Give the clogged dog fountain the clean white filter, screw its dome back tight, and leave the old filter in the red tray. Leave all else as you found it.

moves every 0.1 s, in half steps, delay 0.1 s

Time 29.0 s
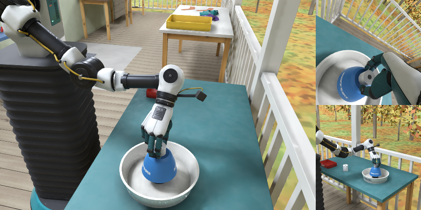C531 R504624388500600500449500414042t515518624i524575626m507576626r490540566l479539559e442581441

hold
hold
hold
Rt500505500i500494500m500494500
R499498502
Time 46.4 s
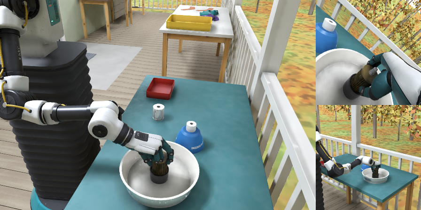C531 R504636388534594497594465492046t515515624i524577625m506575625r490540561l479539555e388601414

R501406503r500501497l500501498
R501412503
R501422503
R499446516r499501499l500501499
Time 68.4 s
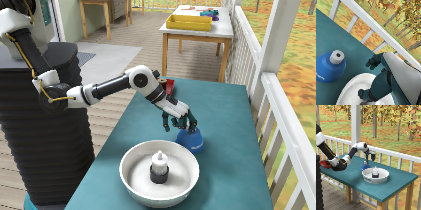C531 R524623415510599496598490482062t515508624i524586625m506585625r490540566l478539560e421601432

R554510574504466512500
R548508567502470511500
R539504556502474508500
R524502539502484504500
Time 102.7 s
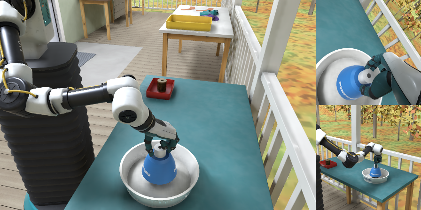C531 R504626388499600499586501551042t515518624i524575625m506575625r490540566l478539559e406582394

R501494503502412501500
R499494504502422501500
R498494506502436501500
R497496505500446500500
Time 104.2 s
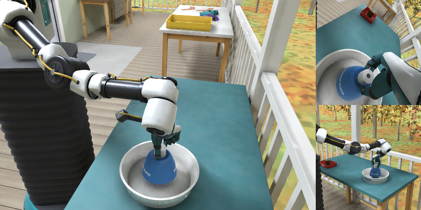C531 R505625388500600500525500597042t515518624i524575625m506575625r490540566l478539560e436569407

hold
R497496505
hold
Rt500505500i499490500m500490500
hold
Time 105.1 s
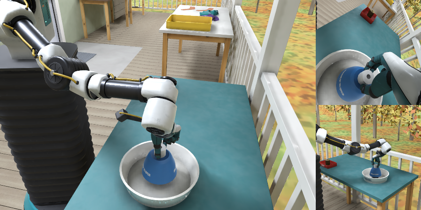C531 R505625388500600500525500597033t515522625i524570626m506569625r490540566l478539560e436570407

R494496501500512500500t504534488i498482494m499483493
R496496499500534500500t504532488r500500497l501500497
R494496501500552500500t504532489i498482495m500483494r500500497l501501497
R494496501498566499500t504530490m500484494
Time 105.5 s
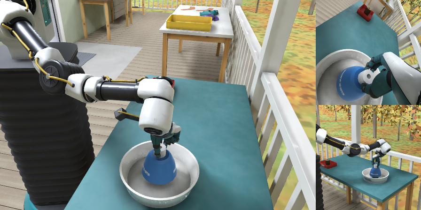C531 R505625388500600500535500594029t514524624i524569625m506568625r490540563l479539557e431573405

R494496501500580500500t504529490i497483495r500500497l500500498
R494496501500590500500t504525492i497485496m499486495l500500498
R494496501500592500500t504523493i498487496m499487495r500501497l500500498
R496496502498590499500t504521494r500501497l500501498
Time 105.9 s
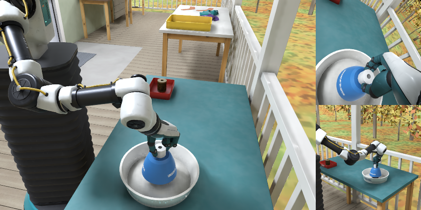C531 R504625388499600500582501557030t514524624i524569626m506569625r490540559l479540553e408582394

R496496502498588499500t504520495i498487497m500488496
R496496502498590499500t504519495r500501498l500501499
R496496502500592500500l500501499
R498498503500600500500m499489496r500501499
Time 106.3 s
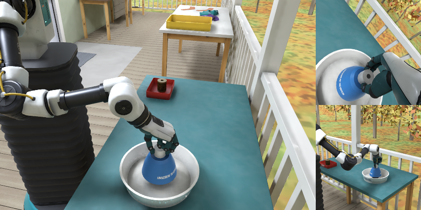C531 R504625388500600500600500499030t515524624i524569626m507568625r490541557l478541551e401589397

R498498503498610499500
R498498503497618501500
R498498503497622501500t502521494m500489496r499501499
R498498503499622502500
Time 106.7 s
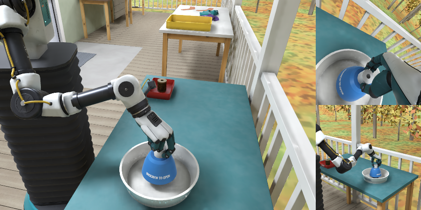C531 R504626388500600500571500430030t516523624i523569626m506568625r490542556l478541551e411599417

R498498503499622502500
R499496502499622502500
R499496502499620502500
R498496503499610502500
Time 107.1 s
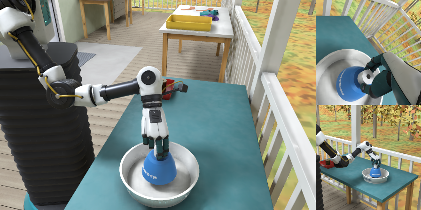C531 R504626388501600501506501400030t514523624i524568626m506567625r489543556l478541551e425597430

R497496505498596503500
R495496504499564502500t510523494i499490497
R495496504499530502500
Rt513522495m499487496
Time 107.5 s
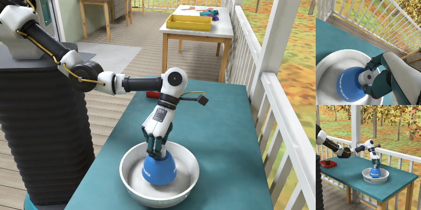C531 R504626388500600500443500418029t508523623i525566625m507569625r489543556l478541551e442583436

R495494504500502500500
Rt514522495i497491497m499488496
Rt514521495i496490497m499489496
Rt509514497i498493498m500493497
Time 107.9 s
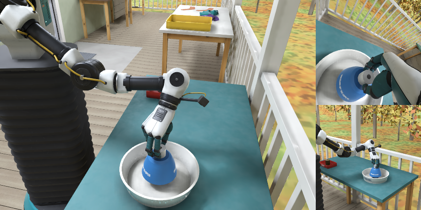C531 R504626388500600500442499419029t511523624i525567625m506568626r489543556l478541551e442583436

Rt501503500i500498500m500498500
R496496502500500500500t498499500i501501500m500502500
Rt498497500i500503500m500504500
R499492502500496500500t499494500i500508500m500507500r500500501l500500501
R499478502500484500500t502481499i500521499m500518499r500499504l500499503
R499462502500470500500t504480500i498522500m500520500r501497505l501497504
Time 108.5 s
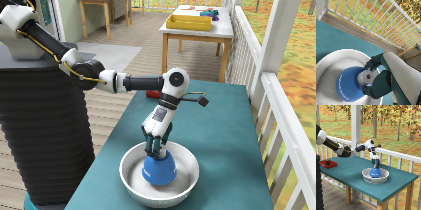C531 R504625388499600500444499417041t509518624i526573626m506574626r490543556l478541551e442584435

R496452502500462500500t504487500i498515500r500498506l501498505
R496450502501460498500t503495500i498505500m500506500r500500504
R495450504499462497500t502500500r500500504
R491450506497462498500r500500502l500500502
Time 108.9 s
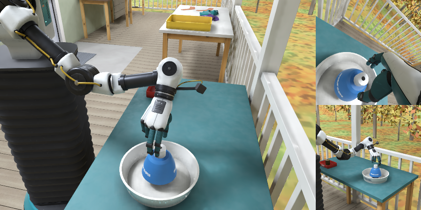C531 R504617388500600500467500406075t514502624i524592626m506592626r490541563l478539556e436589433

R480450511493464493500r500500502
R469448517489464488500r500500502l500500502
R461448522487466486500
R459448525486466485500l501500501
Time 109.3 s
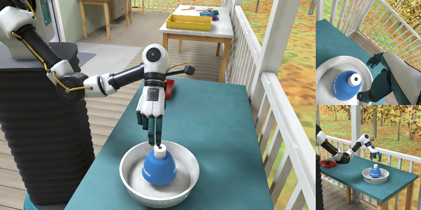C531 R500607390507600495492495400075t515502624i524592625m506592625r490540566l478539559e426596429

R460450523487468484500
R462452523489470485500
R467458519491474489500
R475468515491480492500
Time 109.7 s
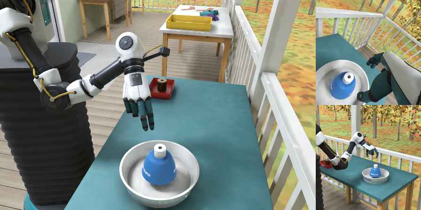C531 R493597394519598489513486402075t515502624i524592625m506592625r490540566l479539559e414601425

R487482508
R497492505498496499500
hold
hold
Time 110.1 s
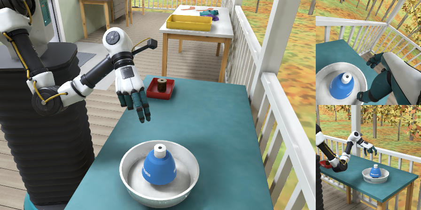C531 R491594395523597487520483403075t515502624i524592625m506592625r490540566l479539559e412602424

hold
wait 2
R500498500
hold
hold
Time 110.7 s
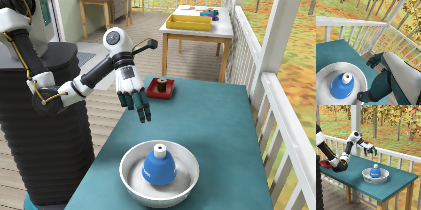C531 R491595395522597487519483403075t515502624i524592625m506592625r490540566l479539559e412602423

hold
hold
hold
hold
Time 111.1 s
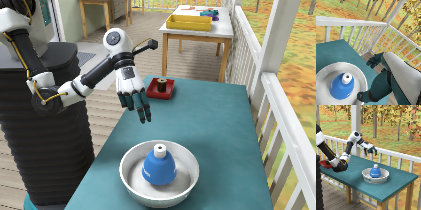C531 R491595395522597487519483403075t515502624i524592625m506592625r490540566l479539559e412602423

hold
hold
hold
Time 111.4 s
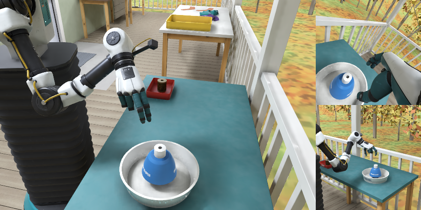C531 R491595395522597487519483403075t515502624i524592625m506592625r490540566l479539559e412602423

R499496502
done
